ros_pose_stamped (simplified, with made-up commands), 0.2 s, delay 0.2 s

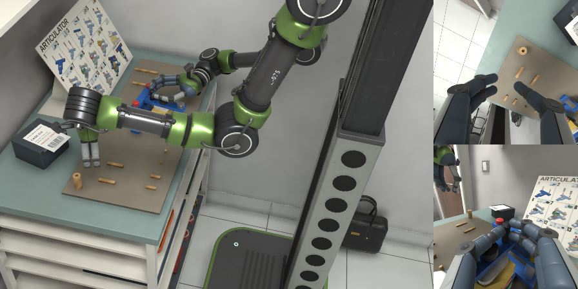R 484 -93 1001, 82 57 -7, 57 -80 18, 4, tips 0 -9 144, 12 15 146, -12 11 146. L 543 257 1033, 0 0 -100, 39 -92 0, 27, tips 0 23 146, 12 -21 147, -12 -21 146. Base. Camera 102 1089 1947, 10 -72 -68, -97 -21 8
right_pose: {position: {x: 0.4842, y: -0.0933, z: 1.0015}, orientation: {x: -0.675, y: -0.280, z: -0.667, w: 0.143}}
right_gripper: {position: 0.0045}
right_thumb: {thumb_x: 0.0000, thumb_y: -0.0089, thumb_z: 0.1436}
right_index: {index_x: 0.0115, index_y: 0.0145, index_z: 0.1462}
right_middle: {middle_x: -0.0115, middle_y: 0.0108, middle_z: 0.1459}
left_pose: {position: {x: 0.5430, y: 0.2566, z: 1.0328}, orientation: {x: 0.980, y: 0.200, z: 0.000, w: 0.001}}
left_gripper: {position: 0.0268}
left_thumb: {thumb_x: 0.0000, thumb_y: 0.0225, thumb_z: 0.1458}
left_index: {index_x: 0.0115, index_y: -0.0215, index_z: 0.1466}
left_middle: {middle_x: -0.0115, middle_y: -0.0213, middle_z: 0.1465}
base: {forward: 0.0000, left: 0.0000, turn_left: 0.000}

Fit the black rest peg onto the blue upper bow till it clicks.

right_pose: {position: {x: 0.4828, y: -0.0930, z: 1.0009}, orientation: {x: -0.683, y: -0.280, z: -0.659, w: 0.143}}
right_gripper: {position: 0.0000}
right_thumb: {thumb_x: 0.0000, thumb_y: 0.0091, thumb_z: 0.1336}
right_index: {index_x: 0.0115, index_y: -0.0024, index_z: 0.1392}
right_middle: {middle_x: -0.0115, middle_y: -0.0052, middle_z: 0.1389}
left_pose: {position: {x: 0.5443, y: 0.2564, z: 1.0322}, orientation: {x: 0.980, y: 0.200, z: -0.001, w: 0.000}}
left_gripper: {position: 0.0270}
left_thumb: {thumb_x: 0.0000, thumb_y: 0.0232, thumb_z: 0.1462}
left_index: {index_x: 0.0115, index_y: -0.0216, index_z: 0.1466}
left_middle: {middle_x: -0.0115, middle_y: -0.0214, middle_z: 0.1464}
